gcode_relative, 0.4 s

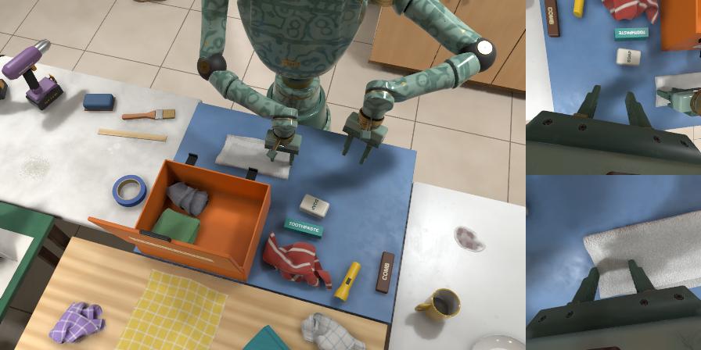R 397 34 21, 9 0 -100, 2 -100 0, 53. L 435 258 199, 35 -12 -93, -31 -95 0, 45. Base. Camera 1169 197 1368, -46 -14 -88, -25 97 -2

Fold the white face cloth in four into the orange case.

T1 G91 G1 X0.1 Y0.1 Z-4.1 A0.0 B0.0 C-0.1 S48.8
